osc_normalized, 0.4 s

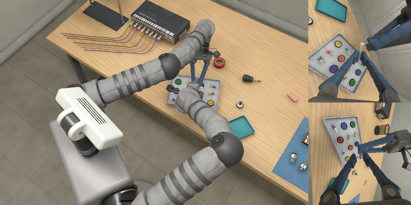R 534 180 163, 49 49 -72, 47 55 69, 21. L 561 221 124, -45 -55 -70, -88 14 46, 5. Camera 92 -465 1393, 17 47 -86, 89 -45 -7

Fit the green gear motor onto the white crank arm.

[0.050, -0.035, -0.075, 0.079, 0.420, -0.024, 0.65, 0.000, 0.066, 0.001, 0.000, 0.000, 0.000, 1.00]
